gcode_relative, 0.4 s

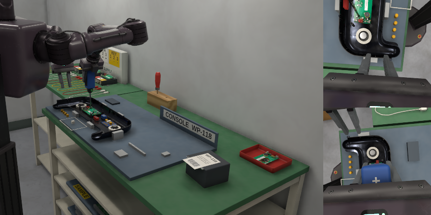R 494 -99 188, 24 34 -91, 82 -58 0, 42. L 505 43 131, -20 -28 -94, -81 58 0, 30. Base. Camera -1024 -943 664, 90 26 -34, 29 -95 4

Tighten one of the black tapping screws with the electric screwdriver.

T1 G91 G1 X0.1 Y0.2 Z-0.3 A0.0 B0.0 C0.0 S31.9
